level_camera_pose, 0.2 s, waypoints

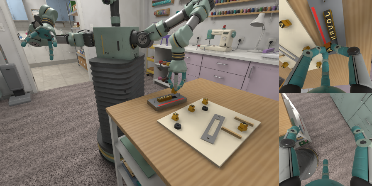R -503 96 741, 8 73 -68, -92 31 22, 142, tips 0 -82 147, 71 41 147, -71 41 147. L 191 288 658, 3 100 -5, -64 6 76, 9, tips 0 25 146, 5 -3 145, -5 -3 145. Base. Camera 1166, 0 43 90, 100 1 0
R374524435508573432408531522142t500500500i500500500m500500500 L548572414503600495436506576009t500500500i500500500m500500500 B500500500

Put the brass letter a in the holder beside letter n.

L548575420503600495452506588016t500480491i476514480m524514480
